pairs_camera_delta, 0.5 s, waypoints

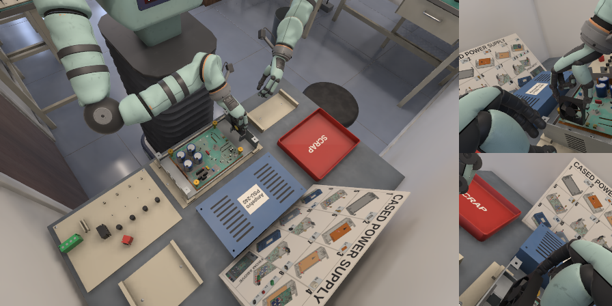R 28 -99 768, 9 43 90, 65 65 -38, 29, tips 13 10 105, 12 67 105, 5 37 53. L 103 -208 783, -52 59 61, -16 -78 61, 20, tips 13 -23 104, 18 -56 105, 4 -55 106. Base. Camera 731, 8 -47 -88

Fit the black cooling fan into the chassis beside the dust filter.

R: position x=-3 y=-3 z=+24 rotation rx=+0.4 ry=+0.3 rz=-0.2 grip=-15 thumb thumb_x=+1 thumb_y=+23 thumb_z=-4 index index_x=+3 index_y=-21 index_z=-5 middle middle_x=+0 middle_y=+0 middle_z=+1 | L: position x=+0 y=+0 z=+0 rotation rx=+0.0 ry=+0.1 rz=+0.0 grip=-1 thumb thumb_x=+0 thumb_y=+0 thumb_z=+0 index index_x=+0 index_y=+0 index_z=+0 middle middle_x=+0 middle_y=+0 middle_z=+0 | base forward=+0 left=+0 turn_left=+0.0
